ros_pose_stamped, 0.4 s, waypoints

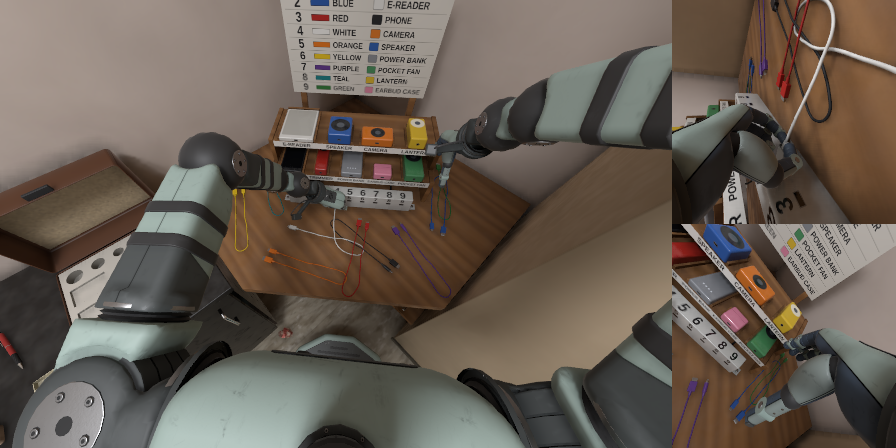R 530 -189 1093, 0 0 -100, 100 0 0, 81, tips 13 -10 103, 18 89 104, 3 90 105, -11 90 102. L 589 51 828, 45 -3 -89, 11 99 3, 0, tips 18 -32 89, 17 -47 91, 6 -37 57, -9 -34 51. Base. Head 5 58. Camera 123 5 1478, 52 5 -85, 9 -100 0
right_pose: {position: {x: 0.5296, y: -0.1894, z: 1.0934}, orientation: {x: -0.707, y: -0.707, z: 0.001, w: 0.001}}
right_gripper: {position: 0.0806}
right_thumb: {thumb_x: 0.0125, thumb_y: -0.0103, thumb_z: 0.1033}
right_index: {index_x: 0.0178, index_y: 0.0890, index_z: 0.1043}
right_middle: {middle_x: 0.0033, middle_y: 0.0896, middle_z: 0.1053}
right_ring: {ring_x: -0.0106, ring_y: 0.0899, ring_z: 0.1022}
left_pose: {position: {x: 0.5889, y: 0.0511, z: 0.8283}, orientation: {x: 0.057, y: 0.971, z: 0.000, w: 0.233}}
left_gripper: {position: 0.0000}
left_thumb: {thumb_x: 0.0177, thumb_y: -0.0321, thumb_z: 0.0891}
left_index: {index_x: 0.0165, index_y: -0.0468, index_z: 0.0912}
left_middle: {middle_x: 0.0055, middle_y: -0.0372, middle_z: 0.0569}
left_ring: {ring_x: -0.0087, ring_y: -0.0344, ring_z: 0.0512}
base: {forward: 0.0000, left: 0.0000, turn_left: 0.000}
head: {pan: 0.095, tilt: 1.019}

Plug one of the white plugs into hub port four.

right_pose: {position: {x: 0.5305, y: -0.1883, z: 1.0935}, orientation: {x: -0.707, y: -0.707, z: 0.001, w: 0.001}}
left_pose: {position: {x: 0.5823, y: 0.0518, z: 0.8553}, orientation: {x: 0.064, y: 0.970, z: 0.026, w: 0.235}}
left_gripper: {position: 0.0159}
left_thumb: {thumb_x: 0.0131, thumb_y: -0.0193, thumb_z: 0.0906}
left_index: {index_x: 0.0126, index_y: -0.0614, index_z: 0.0910}
left_middle: {middle_x: 0.0055, middle_y: -0.0372, middle_z: 0.0619}
left_ring: {ring_x: -0.0087, ring_y: -0.0332, ring_z: 0.0550}
base: {forward: -0.0003, left: 0.0002, turn_left: 0.001}
